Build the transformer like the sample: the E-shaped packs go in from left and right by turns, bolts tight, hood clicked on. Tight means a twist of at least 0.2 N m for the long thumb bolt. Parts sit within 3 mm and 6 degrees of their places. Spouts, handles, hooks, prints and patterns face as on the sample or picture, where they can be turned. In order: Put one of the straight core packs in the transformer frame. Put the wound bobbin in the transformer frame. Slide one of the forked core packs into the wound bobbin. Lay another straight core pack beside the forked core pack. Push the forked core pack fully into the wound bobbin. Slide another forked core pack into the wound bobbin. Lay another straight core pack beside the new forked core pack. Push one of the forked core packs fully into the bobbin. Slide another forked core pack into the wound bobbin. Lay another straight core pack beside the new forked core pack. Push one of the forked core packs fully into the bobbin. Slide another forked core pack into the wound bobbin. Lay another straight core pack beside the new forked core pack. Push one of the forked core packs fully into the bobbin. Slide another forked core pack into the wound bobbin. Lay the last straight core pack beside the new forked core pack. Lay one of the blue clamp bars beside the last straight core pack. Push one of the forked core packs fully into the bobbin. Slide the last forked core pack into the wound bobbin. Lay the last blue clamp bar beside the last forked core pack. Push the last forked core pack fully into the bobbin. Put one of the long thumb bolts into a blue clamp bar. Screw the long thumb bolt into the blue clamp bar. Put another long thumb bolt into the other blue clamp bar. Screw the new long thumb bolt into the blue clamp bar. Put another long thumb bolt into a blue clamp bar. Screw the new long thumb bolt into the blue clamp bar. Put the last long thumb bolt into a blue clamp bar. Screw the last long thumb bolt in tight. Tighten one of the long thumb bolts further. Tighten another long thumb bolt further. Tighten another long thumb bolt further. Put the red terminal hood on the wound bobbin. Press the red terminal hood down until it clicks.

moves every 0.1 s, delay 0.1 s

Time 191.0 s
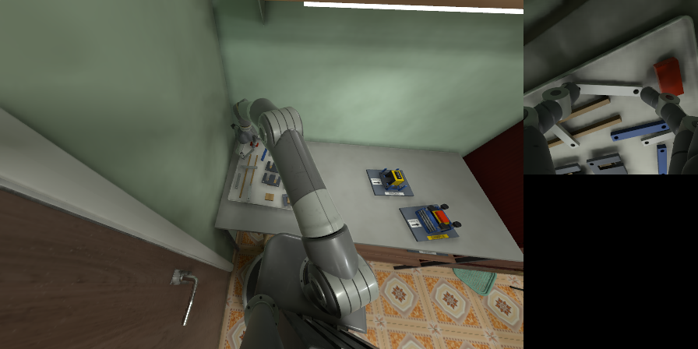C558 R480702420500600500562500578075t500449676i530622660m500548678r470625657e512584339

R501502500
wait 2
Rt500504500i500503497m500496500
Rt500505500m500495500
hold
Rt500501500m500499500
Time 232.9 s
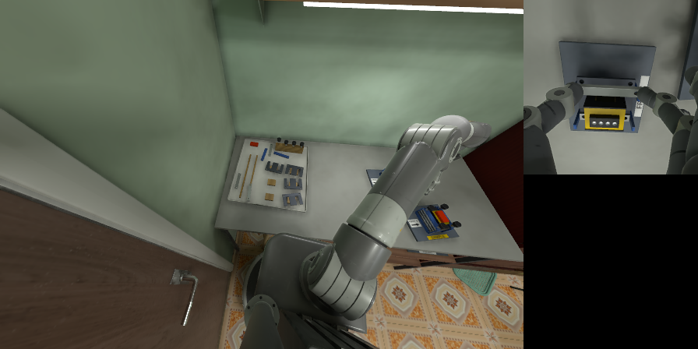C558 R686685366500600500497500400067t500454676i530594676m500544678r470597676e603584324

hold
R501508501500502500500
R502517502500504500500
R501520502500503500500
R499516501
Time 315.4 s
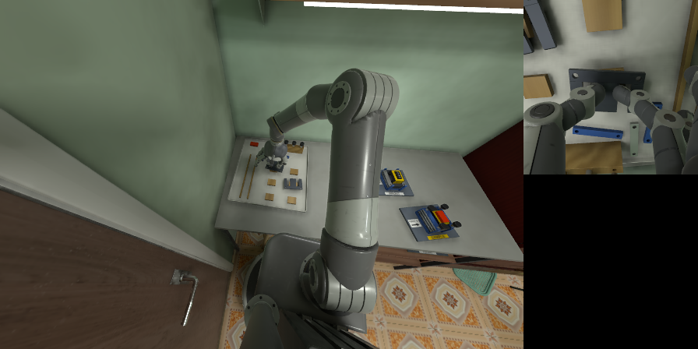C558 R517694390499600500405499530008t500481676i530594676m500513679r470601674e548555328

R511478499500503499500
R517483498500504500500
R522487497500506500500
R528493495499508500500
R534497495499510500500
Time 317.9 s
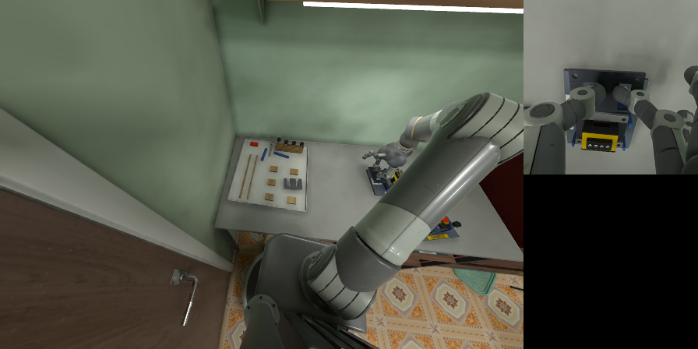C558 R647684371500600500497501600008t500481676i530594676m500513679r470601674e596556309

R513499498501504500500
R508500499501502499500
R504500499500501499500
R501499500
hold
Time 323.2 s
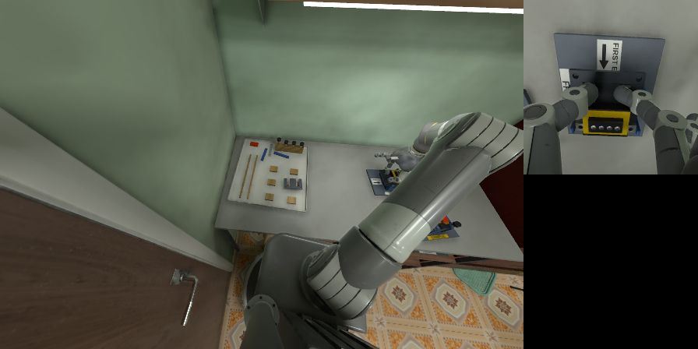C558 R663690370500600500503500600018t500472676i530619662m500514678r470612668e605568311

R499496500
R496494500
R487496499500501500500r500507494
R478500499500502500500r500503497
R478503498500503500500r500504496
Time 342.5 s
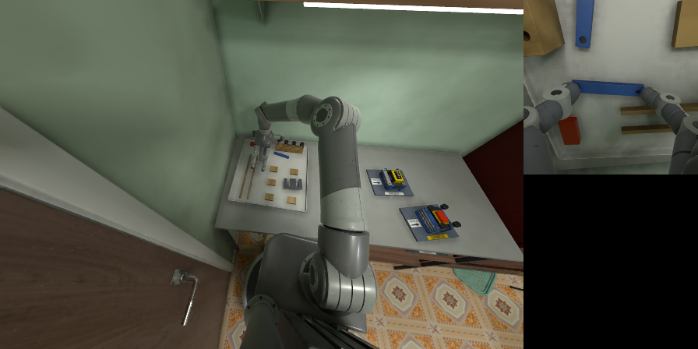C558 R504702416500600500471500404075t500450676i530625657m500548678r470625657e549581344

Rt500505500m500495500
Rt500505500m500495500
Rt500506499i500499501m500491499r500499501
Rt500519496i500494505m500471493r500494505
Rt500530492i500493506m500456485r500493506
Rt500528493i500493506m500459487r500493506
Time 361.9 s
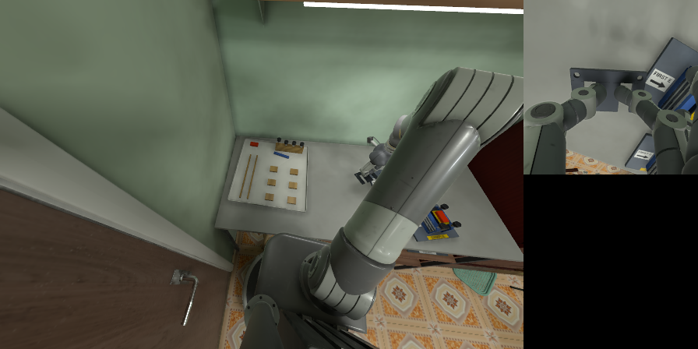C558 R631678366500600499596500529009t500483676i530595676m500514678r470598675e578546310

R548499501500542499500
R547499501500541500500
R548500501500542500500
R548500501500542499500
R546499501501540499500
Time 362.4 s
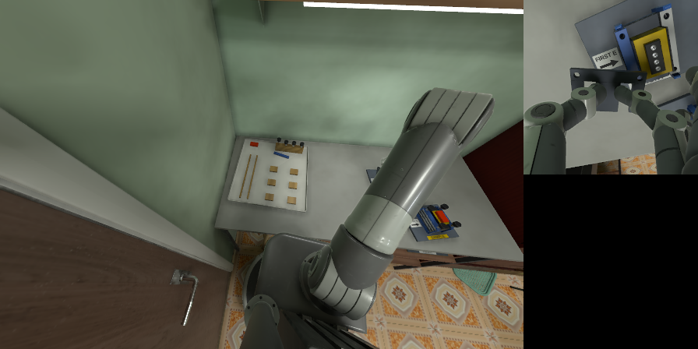C558 R659678366499600499586500449009t500483676i530595676m500514678r470598675e586559318

R543499501501538499500
R541499500500535499500
R536500501500531499500
R532500501500528499500
R527499501501524499500
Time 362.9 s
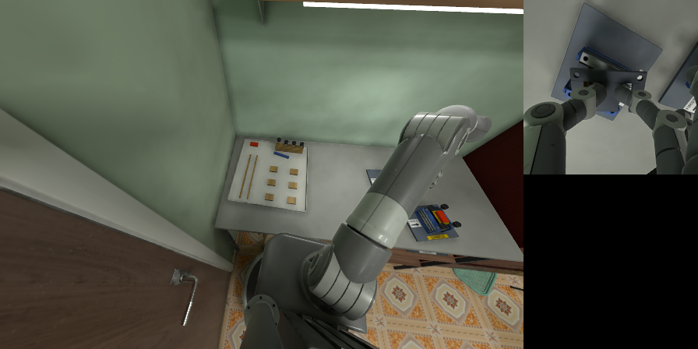C558 R681678367500600499534500406009t500483676i530595676m500514678r470598675e597575323

R523499500501520499500
R518500500500516499500
R514503500500512500500
R510507501501508500500
R507511500501506500500
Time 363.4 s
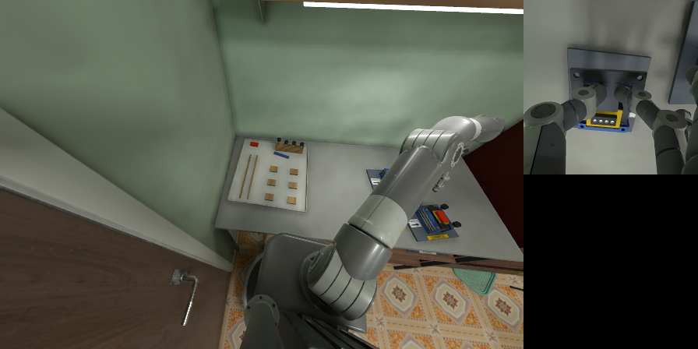C558 R692680367500600500502500400009t500483676i530595676m500514678r470598675e606587323

R503511499
R501508500500501499500
R500504500
hold
R499500500
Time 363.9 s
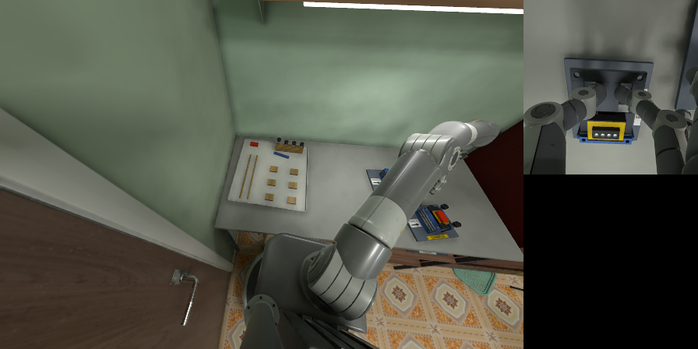C558 R693684367501600500497500400009t500483676i530595676m500514678r470598675e608591323

hold
hold
hold
R501503500500498501500
R502508500500495501500
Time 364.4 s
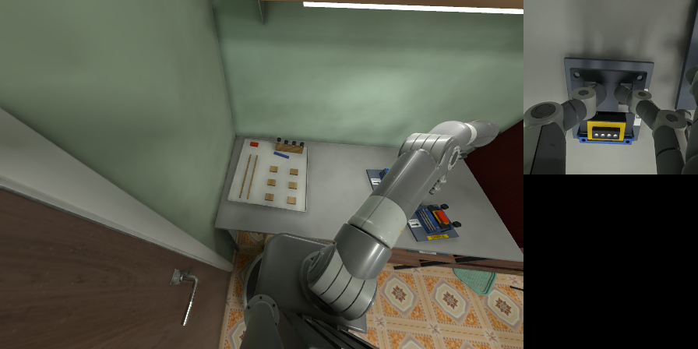C558 R693684367501600500498500400009t500483676i530595676m500514678r470598675e607591323

R499509499
R496506500500498500500
R494501500
R495500500
R497499501
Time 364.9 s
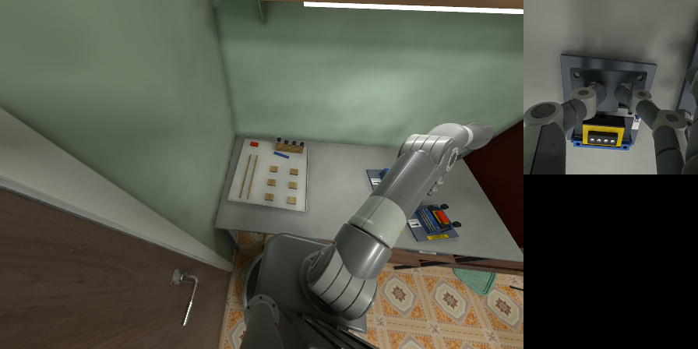C558 R692688367500600500503500400009t500483676i530595676m500514678r470598675e608593324

R498500501
R500499502
R500499502
R499499500500502500500
R497499500500503500500
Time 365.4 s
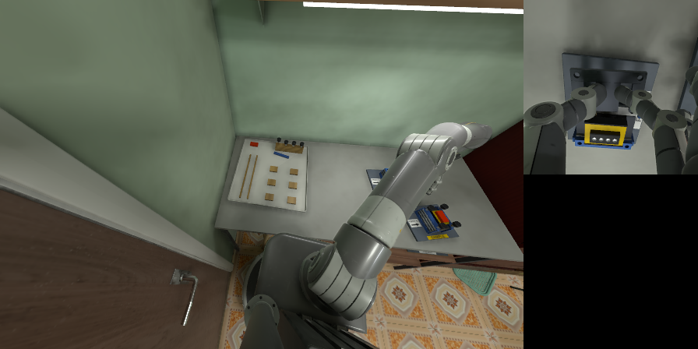C558 R691688368500600500502500400009t500483676i530595676m500515679r470598675e607592324

R496499500500504500500
R496500499500503500500
R495501500500502500500
R494501500
R495500500
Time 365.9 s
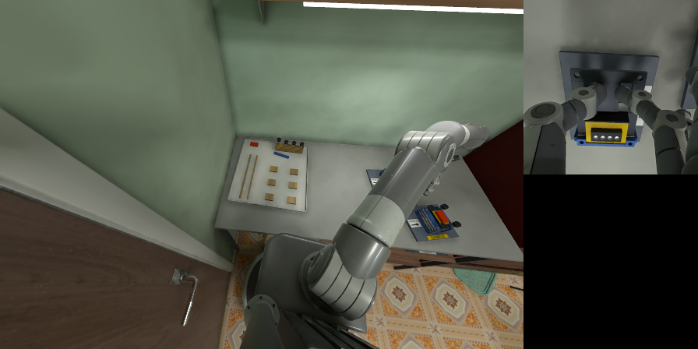C558 R689689367500600500497500400009t500483676i530595676m500515679r470598675e605591325

R495499500
R495499500
R496499500
hold
R499499500
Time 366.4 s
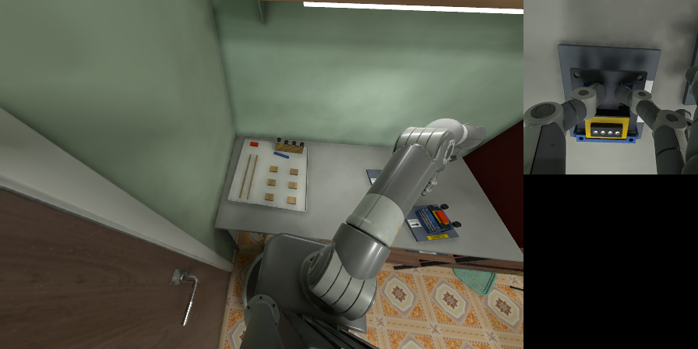C558 R687689367500600500497500400009t500483676i530595676m500515679r470598675e603588326

hold
hold
R497499500
R495499500
R493499500
R493499499
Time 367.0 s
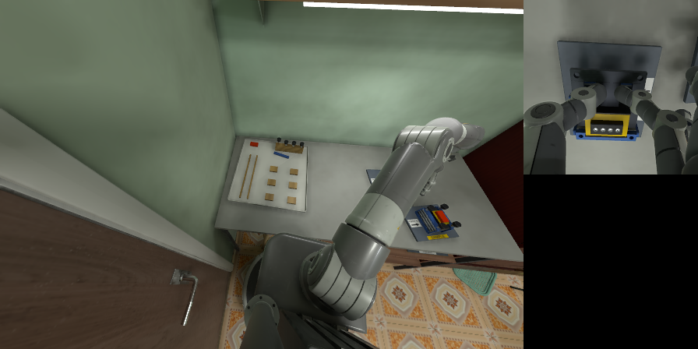C558 R685689368500600500497500400009t500483676i530595676m500515679r470598675e602587326

R494499499
R495499499
R497499500
hold
hold
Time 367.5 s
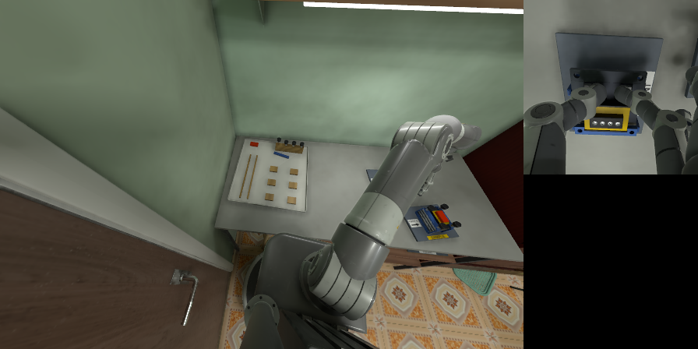C558 R683689367500600500497500400009t500483676i530595676m500515679r470598675e600585327

Rt500495499i500507497m500499500r500504498
Rt500496499i500507496m500499500r500507496
Ri500507496m500501500r500507496
R500500500t500495499i500507496r500507496
Rt500493501i500507496r500507496
Ri500507496m500501500r500507496
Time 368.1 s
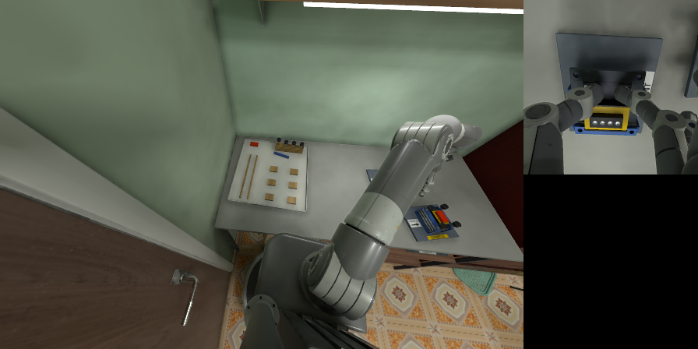C558 R683689367500600500497500400012t500479675i530603672m500514678r470605671e600585327

Rt500496501i500507496m500501500r500506496
Ri500507496r500503498
Ri500507495r500502498
Ri500506495r500503498
Ri500506495
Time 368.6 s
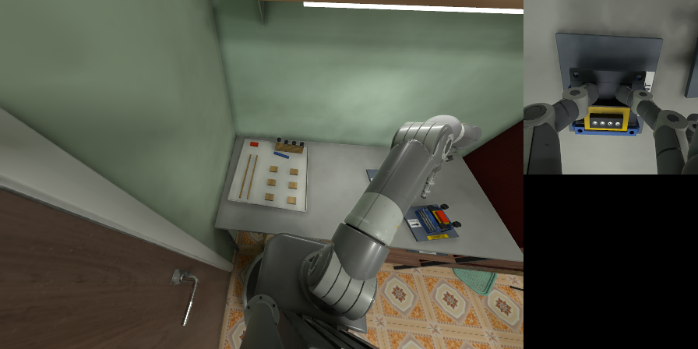C558 R683689367500600500497500400019t500473676i530615665m500516679r470613667e600585327

Ri500506495r500503498
Rt500501500i500507494m500508499r500511491
R501497500i500505496
R504495500m500507500r500509492
R514496500500501500500
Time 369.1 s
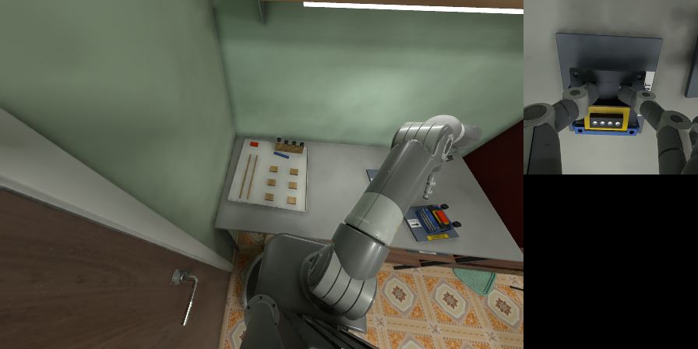C558 R683688367500600500497500400024t500474676i530624658m500521678r470620661e600585327

R523500500500503500500
R523505500r500504496
R517507500501502500500
R507509501
R500511500
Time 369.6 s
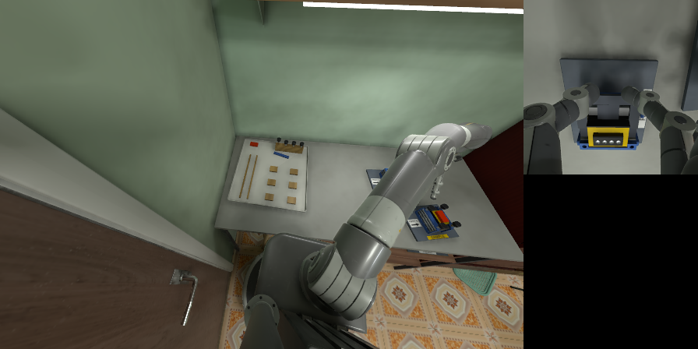C558 R692689368499600500493500400026t500474676i530625657m500523678r470621660e608594324

R495508500
R491502501
R490499501
R491500500
R495500500
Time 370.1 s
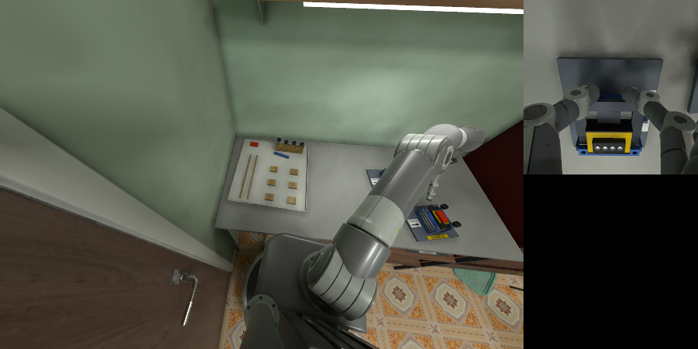C558 R690692368500600500493500400026t500474676i530625657m500524678r470622660e606593325

hold
hold
R504493500t500496500m500504500
R507485500t500487500m500513500
R504476500500498500500t500479500m500521500
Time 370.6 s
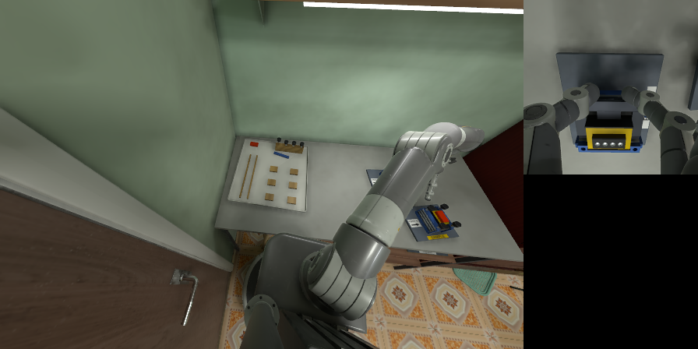C558 R689691368500600500493500400027t500474676i530625657m500524678r470622660e605592325

R496472502500496500500t500479500m500521500
R485479505500489500500
R474490507499481500500
R462497511499471500500
R451499515500462500500
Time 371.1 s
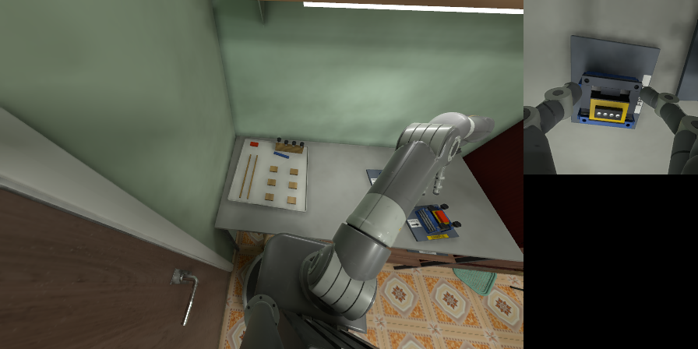C558 R684680370500600500510500401073t500451676i530625657m500547678r470622660e601583325

R445499516500458500500e473466498
R443499517500457500500
R443500517499456501500
R443500517499456501500
R442500518500456500500
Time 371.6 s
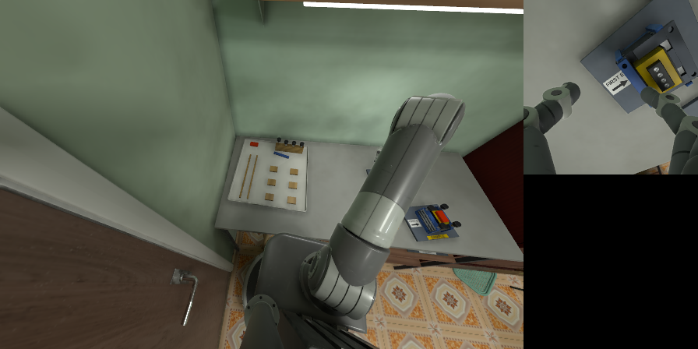C558 R655680379500600500579500439075t500450676i530625657m500548678r470622660e585565325

R443500517500457500500
R443500516499457501500
R443500517499456501500
R443499517500456501500
R444499517500457501500
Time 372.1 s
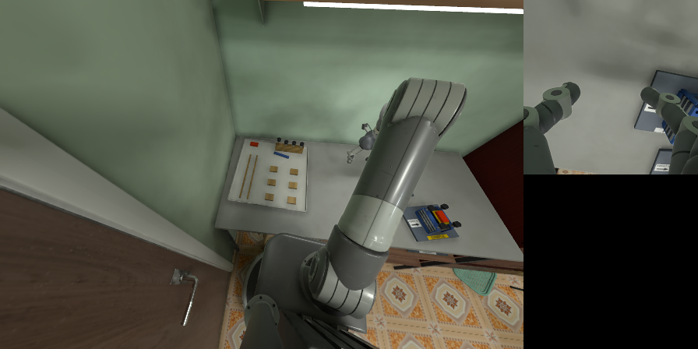C558 R622680388501600500598499521075t500450676i530625657m500548678r470622660e574556322

R444500517500457500500
R443501517500457500500
R443500517499457501500
R443499517499456501500
R444500517500456501500
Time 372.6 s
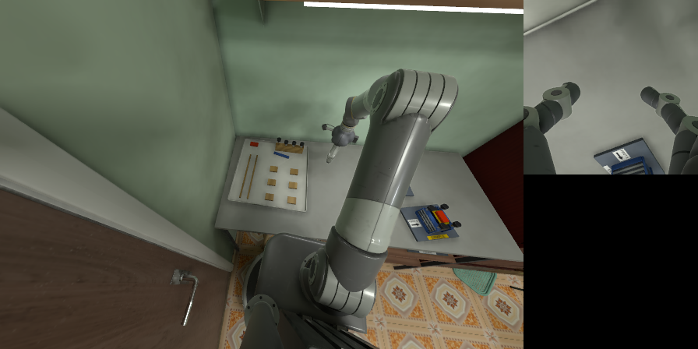C558 R591680398500600500549500587075t500450676i530625657m500548678r470622660e566552322

R443500517500457500500
R443500517500457500500
R443500517500456501500
R444500517500456501500
R444500517500457500500
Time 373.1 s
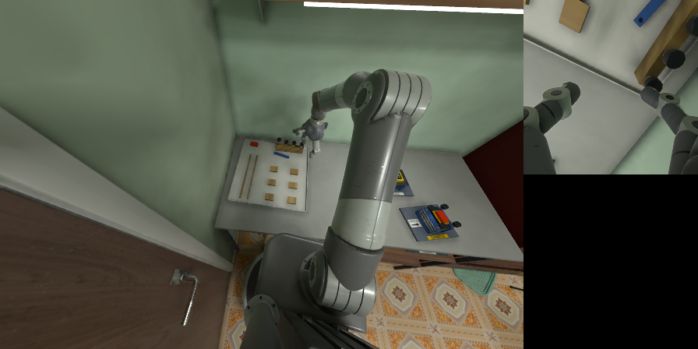C558 R559680408500600500465501594075t500450676i530625657m500548678r470622660e560555327

R447501515500460500500
R453502514501465501500
R466508510501473501500
R478516506500483500500
R489520504500491500500
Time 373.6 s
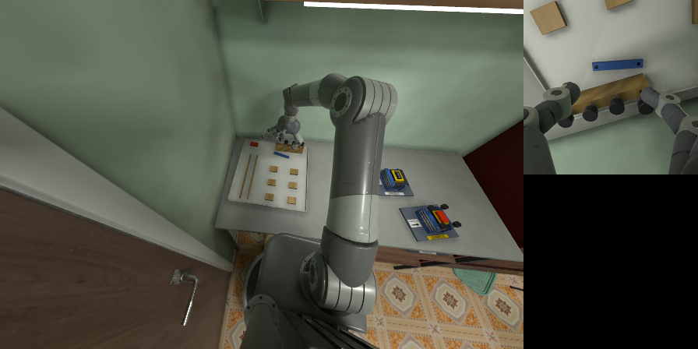C558 R532682416500600500412500548075t500450676i530625657m500548678r470622660e553562333

R496519501
R500511500
hold
R500499500
hold
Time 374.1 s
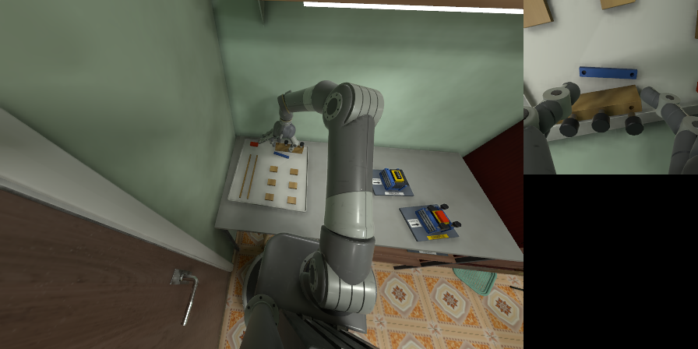C558 R529689417500600500409500540075t500450676i530625657m500548678r470622660e551567337

R500501500
R500507500
R500514499
R500521498
R500525499
R500521499
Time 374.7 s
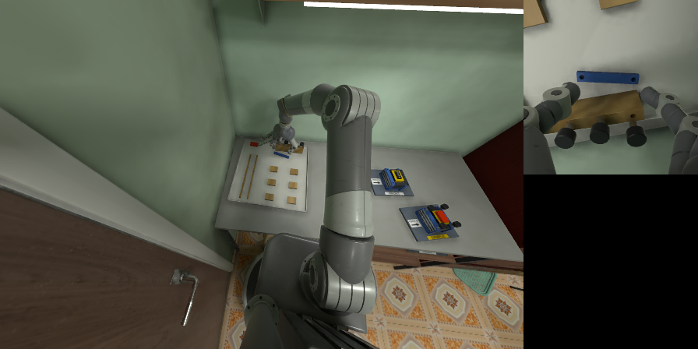C558 R529695416500600500409500540075t500450676i530625657m500548678r470622660e551570338

R500514500
R500506500
hold
hold
R500499500500499501500t500504500m500496500r500503497
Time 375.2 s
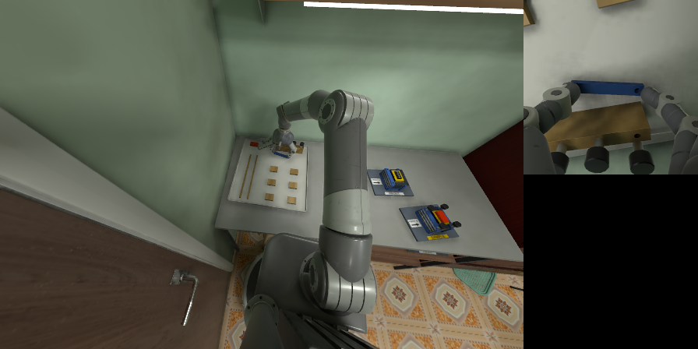C558 R529702416500600500409500541075t500450676i530625657m500548678r470622660e551574341

Rt500505500m500495500
R501500500500500500500t500505500m500495500
Rt500506500i500499501m500490499r500503497
Rt500520497i500496503m500470493r500500499
Rt500531492i500492507m500455485r500496503
